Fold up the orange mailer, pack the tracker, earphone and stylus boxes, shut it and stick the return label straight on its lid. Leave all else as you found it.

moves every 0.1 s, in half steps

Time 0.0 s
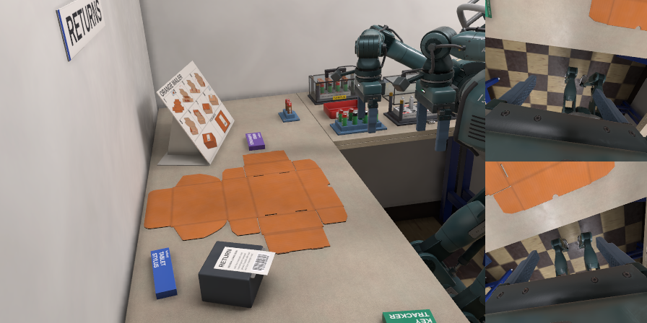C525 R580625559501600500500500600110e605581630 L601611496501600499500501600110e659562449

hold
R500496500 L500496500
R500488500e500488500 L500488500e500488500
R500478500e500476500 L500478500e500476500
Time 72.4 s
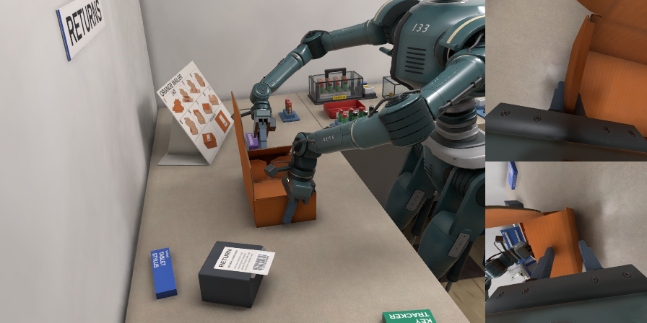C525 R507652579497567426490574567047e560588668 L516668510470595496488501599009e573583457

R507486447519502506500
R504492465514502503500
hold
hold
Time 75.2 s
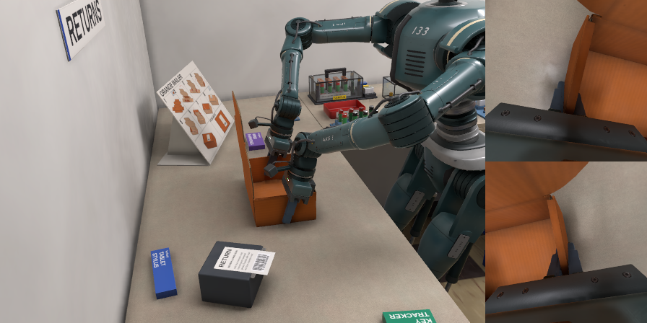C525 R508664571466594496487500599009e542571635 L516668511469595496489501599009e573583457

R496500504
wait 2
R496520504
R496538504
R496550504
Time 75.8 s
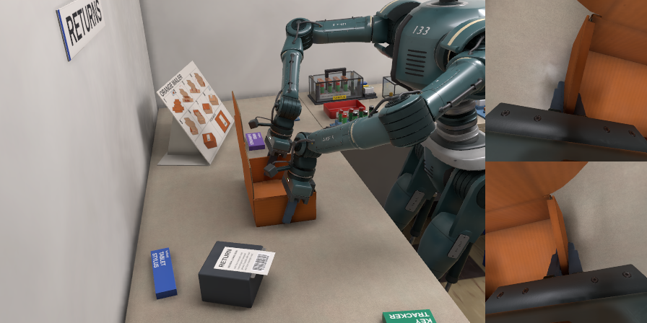C525 R508665571465594496488500599010e542572635 L516668511470595496489501599009e572583458

R496558504
R499560506
R499556506500496496510
R501550506500496498505
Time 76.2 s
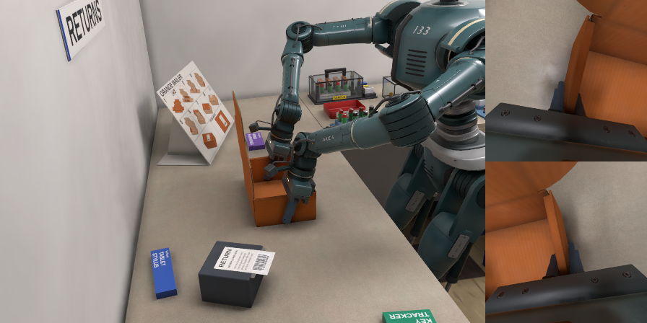C525 R508668571465594496488500599016e542575634 L516668511470595496489501599009e572583458

R498540504500496500500
hold
hold
hold
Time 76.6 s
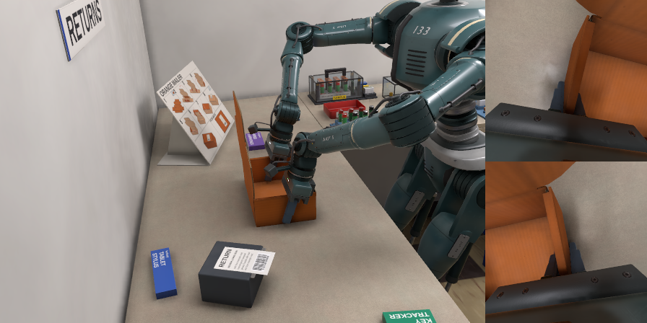C525 R508669571468595495487500599015e542575634 L516668511470595496489501599009e572583458

R495540507
R495542507
R495544507
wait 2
R495532507501500506511 L498516496501498508517
R495522507 L498512496
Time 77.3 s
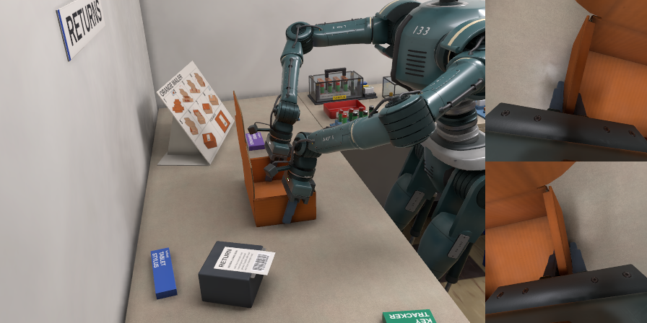C525 R509669571468595495486500599022e542575634 L516667511469595496489501599015e572583458

R495512507e500500500 L498508496
R494496505 L498500496
R494460505 L498460498
R496420502 L498416498
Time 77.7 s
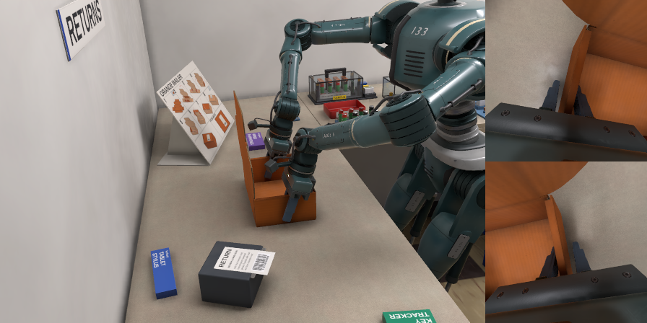C525 R508663572466594496487499599026e542572635 L516662510467594496488501599026e573582456

R500394498e509432527 L498388500
R504398504e510434523 L503396494e516446476
R509414527499500494500e516446541 L520430460502502496500e536456460
R516436557501500488500e525460562 L540470423501504492540e564476443
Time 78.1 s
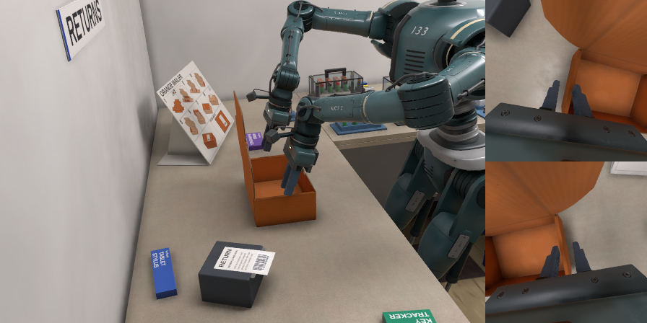C525 R509643576468595496487500599026e545559642 L519643504468595496489500599027e578571450

R524458580502500484500e532472575 L552496404501504490540e582492437
R527470590504500481500e539480582 L552500402501504490540e585496443
R528476598504500479500e543488580 L552502402501504490540e587498451
R530478599504500479500e546494578 L552504402499504490538e586500459
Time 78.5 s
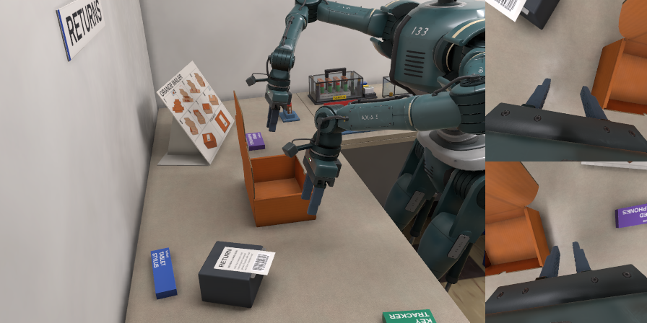C525 R515635596481598498486500599026e553554659 L530643483475597498492500600063e597570437

R530478597502500480500e550496573 L552504402499504490500e585502467
R528480600502500480500 L552504400501502490500e583504471
R528480600504500479500 L552504400501502490500e580506478
R527480590504500481500 L552504402499504490500e573506484
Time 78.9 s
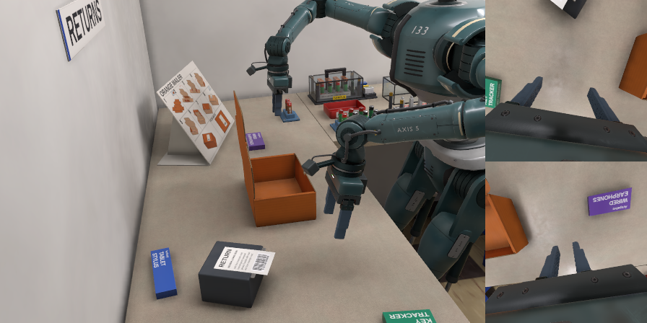C525 R522630617496600499486500599026e565554674 L542644462483598499495500600087e615571431

R518488558503500488500 L552506398499504488500e569506491
R506496521 L552504400499504490500e561504492
L552506400499504490500
L552504400499504490500
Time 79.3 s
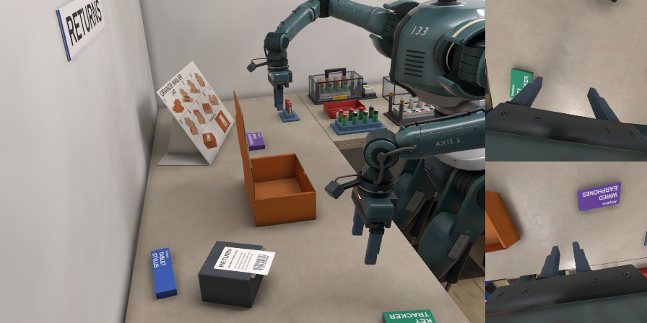C525 R523629622499600500486500599026e569554679 L553644441490600500498500600087e629572430

L554504400499504488500
L554504400499504488500
L554504400499502490500
L551504406499502490500
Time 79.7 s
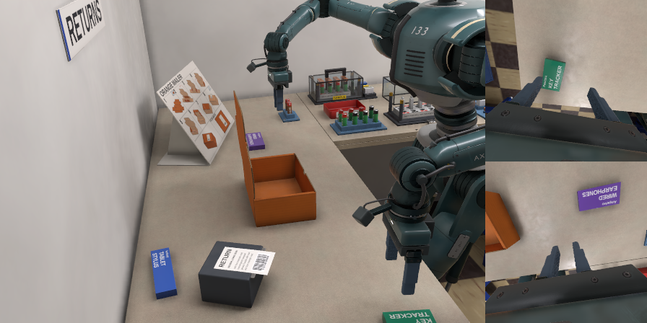C525 R523629622499600500486500599026e569554678 L564645420498600500500500600087e637572430

L530502443
L510502481
hold
hold
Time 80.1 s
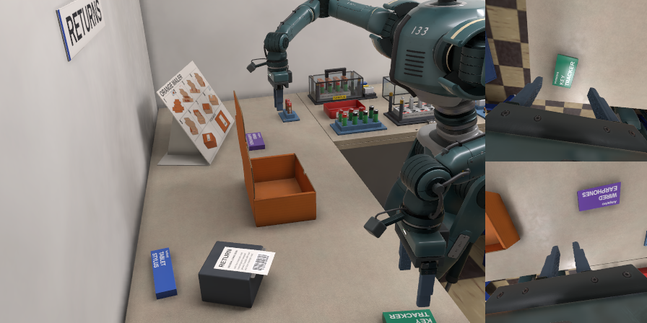C525 R523629622499600500486500599026e569554678 L567645415500600500500500600087e639572430

L498500500
hold
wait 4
L502498500
R500500502
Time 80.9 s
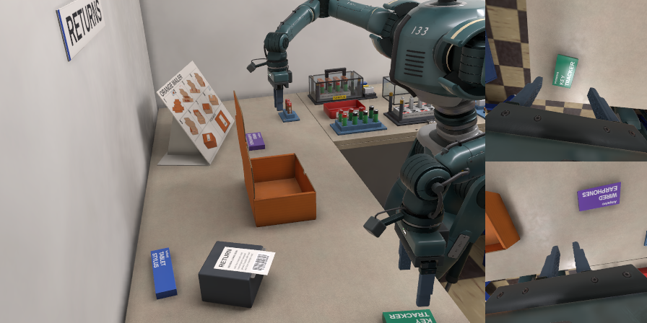C525 R523629622499600500486500599026e569554678 L567645415500600500500500600087e638572430

L502498500
hold
hold
Re496490498 L502540496500500500497e486490499
L505580491
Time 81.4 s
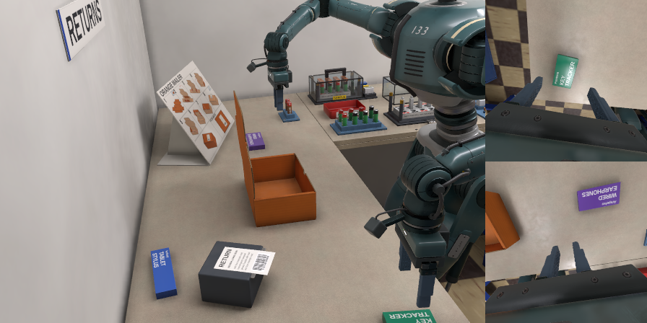C525 R523629622499600500486500599026e569553678 L567648414500600500501500600085e638572430

L503596492
L504592498500500500468
L500566500
L500540500
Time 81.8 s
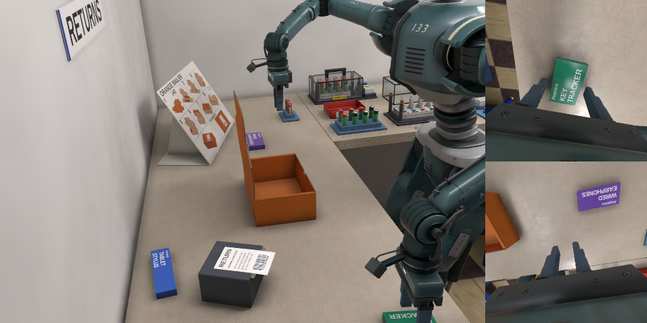C525 R523629622499600500486500599026e569553678 L567666414500600500501500600067e630572430

L500516500
L502504500
hold
hold
L502502500500500500496
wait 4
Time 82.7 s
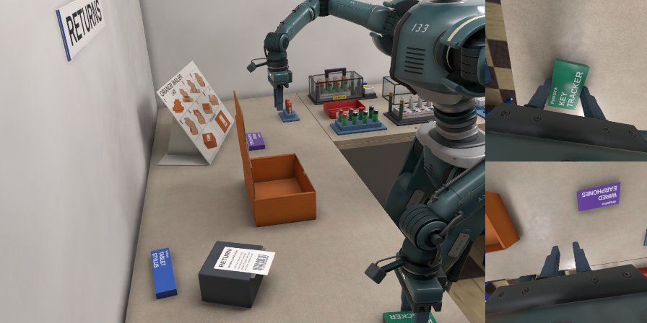C525 R523629622499600500486500599026e569553678 L567668414500600500501500600055e629573430

L500456500
L498410502
L494392517
L488402535
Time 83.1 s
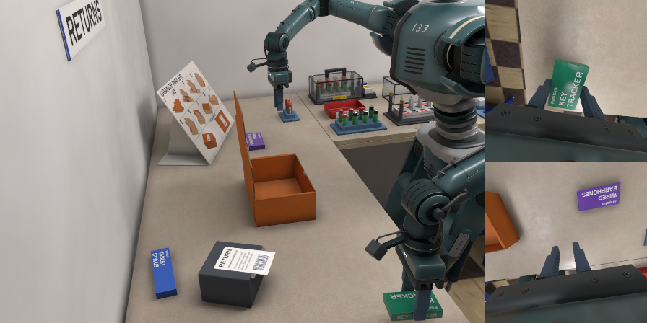C525 R523629622499600500486500599026e569553678 L567653415499600500501500600055e636571430

L474428563
L463454586502498498500
L458466599
L459470605502498500500
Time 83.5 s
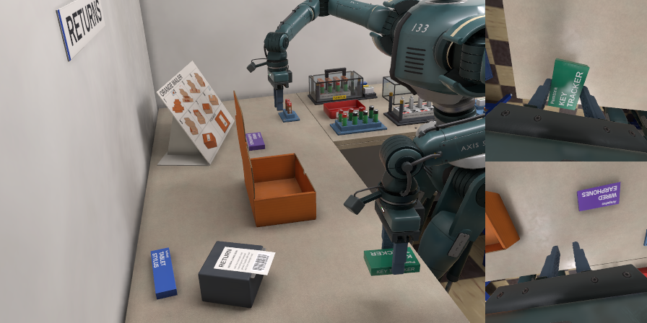C525 R523629622499600500486500599026e569553678 L560641431500600500500500600055e634570430

L461474605
L458476603502496500500
L458480603
Re500502500 L459480605e428490507
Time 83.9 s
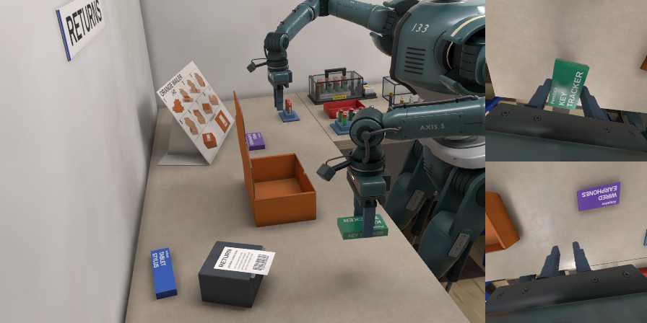C525 R523629622499600500486500599026e569553678 L552636453500600500497500600055e623570430

L459484607500498500500
L457486605500496500500
L459492605
L459494605502498500500
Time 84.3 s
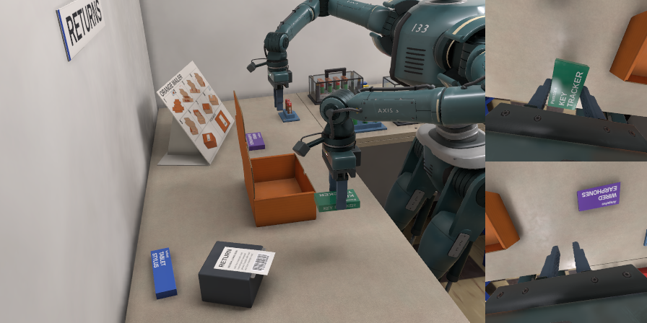C525 R523629622499600500486500599026e569553678 L543633476500600500496500600055e605568434

L459496607502498500500e408492542
L459498605502496500500
L458502603
L459506605
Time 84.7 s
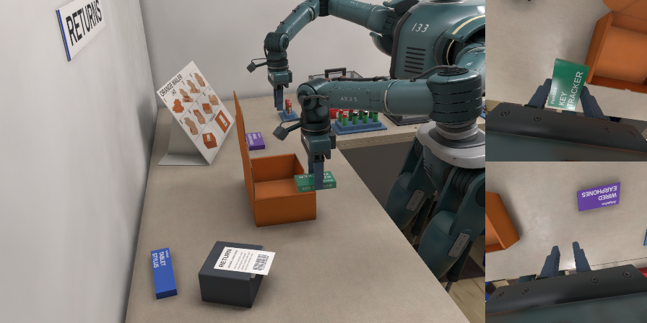C525 R523629622499600500486500599026e569553678 L534633499501600500493500600055e585568444

L457508605500498502500e419504569
L458510603e425500574
L459512605500496500500
L458512603
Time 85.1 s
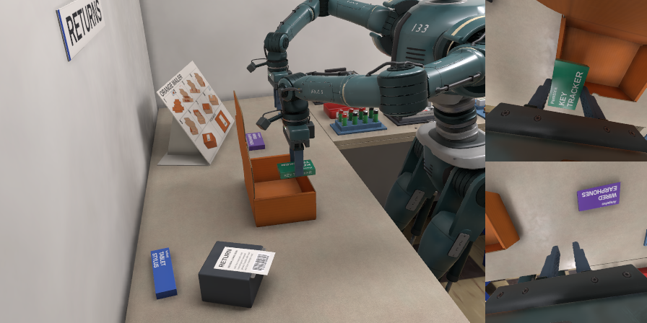C525 R523629622499600500486500599026e569553678 L525635521500600500491500600055e569568461

L458514603
L459516605502498502500
L458516603e458512597
L460512597500498502500e466508598
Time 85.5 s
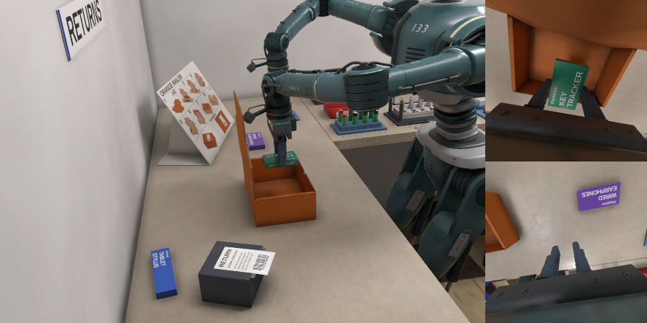C525 R523629622499600500486500599026e569553678 L516638544501600500490500599055e558572481

L476508559e481504564
L492504519
hold
hold
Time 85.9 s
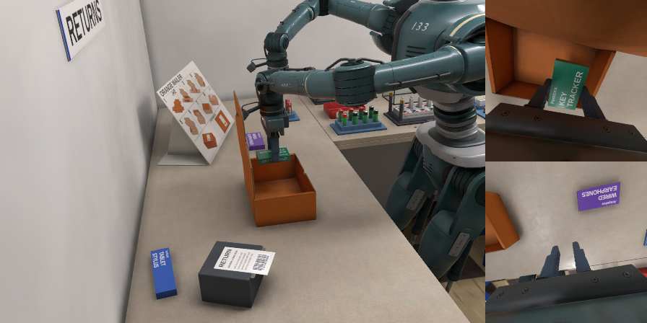C525 R523629622499600500486500599026e569552678 L513639551500600500489500599055e555572490

L500498500
hold
hold
hold
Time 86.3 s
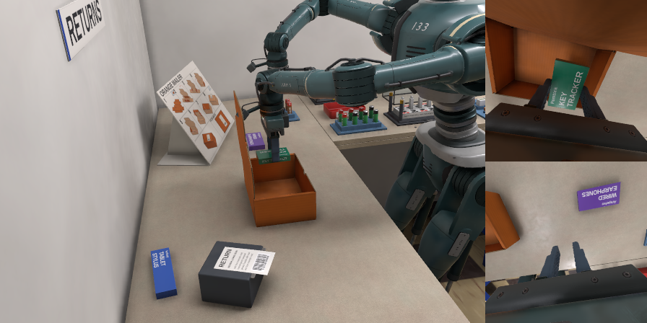C525 R523629622499600500486500599026e569552678 L513639551500600500489500599055e555572489

L502532504
L505562508500502500500
L507580507
L502576502
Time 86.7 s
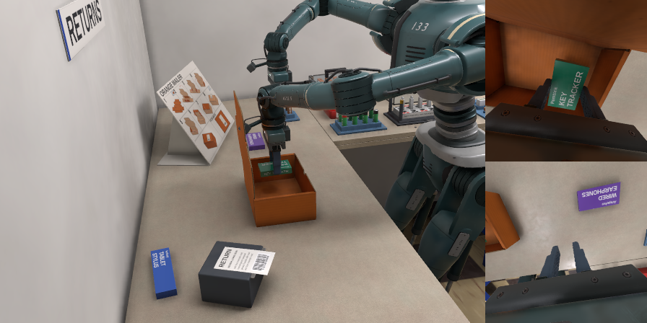C525 R523629622499600500486500599026e569552678 L514652553500600500490500600055e555578491

L500578500
L500574500e502536516
L500556500
L500536500500500500517
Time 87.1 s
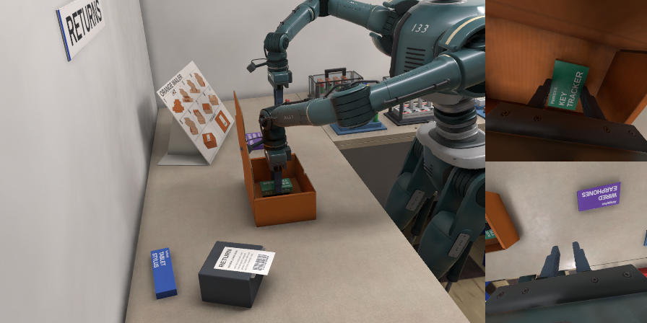C525 R523629622499600500486500599026e569553678 L514666553500600500490500600055e556586494

L500516500
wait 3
L500500500
hold
hold
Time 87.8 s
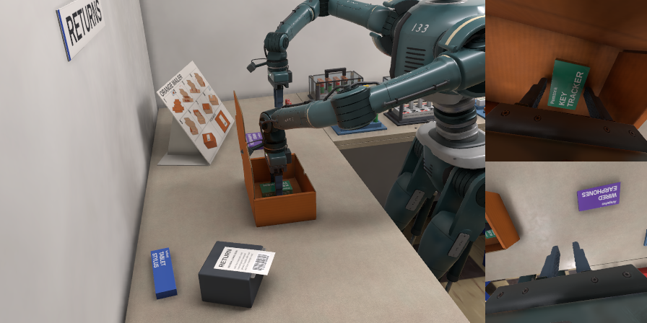C525 R523629622499600500486500599026e569553678 L514667553500600500490500600072e556588495

R493504509500484500540 L500458500
R486510520500470500540 L500414500
R482514524502464500540 L498394500e494442481
R480514524502462500540 L503400494e496444480
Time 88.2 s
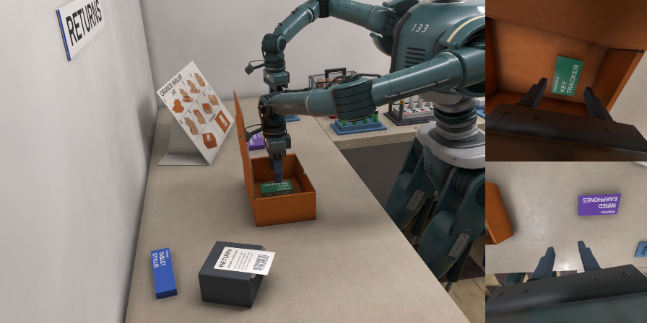C525 R521631625499600500469500595049e569554679 L514653553500600500490500600072e555580492

R480512524500462500540 L521424470e507452453
R482512524500464500500 L540450440
R482512522500464500500 L552466422
R480512522502462500500 L556476416
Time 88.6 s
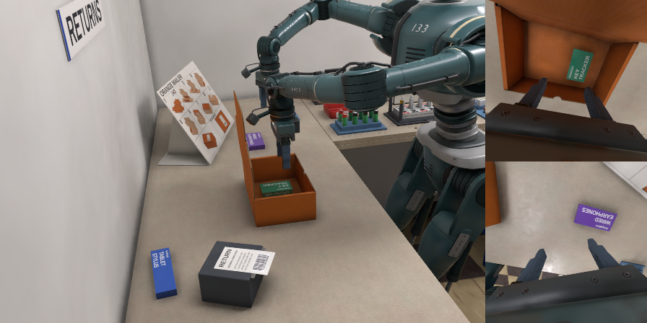C525 R517634630500600500444500583085e569557680 L521640542499600500490500600072e559572478

R480512524502462502500 L555482414
R480512524500464502500 L555482414e551484412
R482512522500464500500 L558482416e562482415
R482512524500464500500 L558484416e568486419
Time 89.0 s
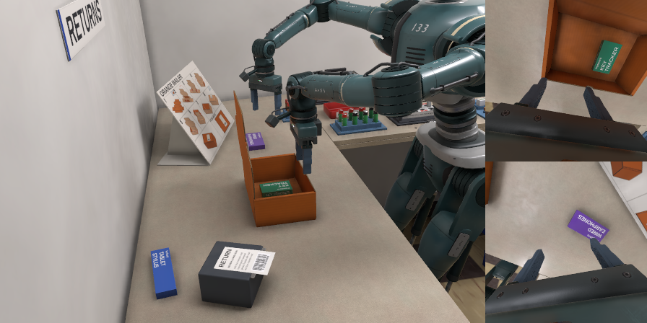C525 R513637635500600500424500565089e569558680 L533636523499600500490500600072e570569458

R482512524500462500500 L555486414e573492424
R482512524502462500500 L556486416e579492429
R482512522502464502500 L556484416e584492437
R482514522500464502500e498508498 L556484416e592496440
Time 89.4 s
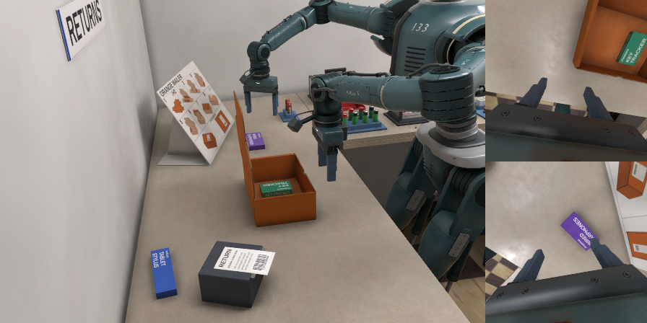C525 R509640640500600500409500541089e569560680 L545633505499600500490500600072e587567443

R480510524500464500500 L556482416e599498445
R480510522500462500500 L552484420e596500456
R482514522502462500500 L533492450e560504476
R480514524502462500500 L510498483e521500492
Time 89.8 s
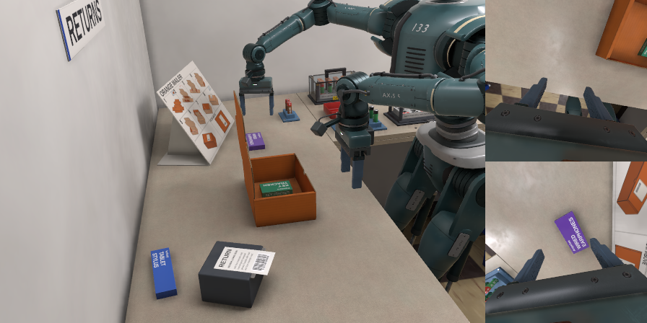C525 R505642645500600500401500514089e567561679 L555629489500600500490499600072e606567434

R480514524500464500500 L500502500
R482512522500466500500
R490506515500478502500
hold
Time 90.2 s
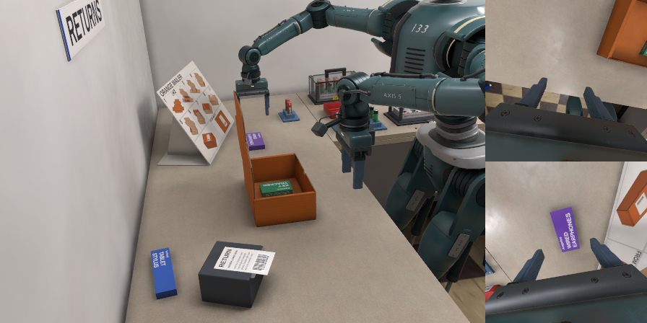C525 R501644649500600500400500491089e566563678 L555629489500600500490500600072e606567434

hold
hold
hold
R498540498500500500497
R496580496500498500500
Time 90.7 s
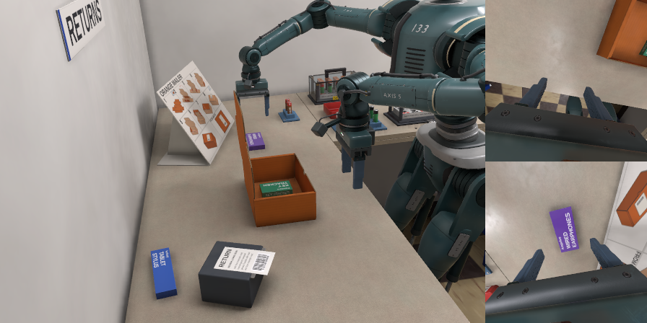C525 R501647649499600500400499491086e566564678 L555629489500600500490500600072e606567434

R498600498
R498590498500498500468e475538476
R500566498e482522480
R500538500e491514489
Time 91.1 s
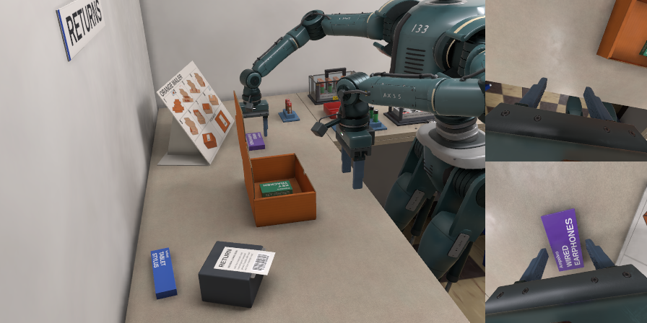C525 R501666649500600500401500490068e561572673 L555629489500600500490500600072e606567434

R500518502
L500500500
hold
hold
R500504500500500500496
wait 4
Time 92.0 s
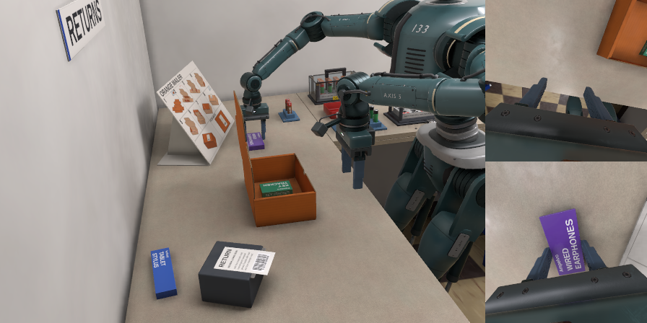C525 R501667649500600500401500490057e561573673 L555629489500600500490500600072e606567434

R500460500
R502416498500502500500
R505396489500506500500
R511406473500510500500e515454512
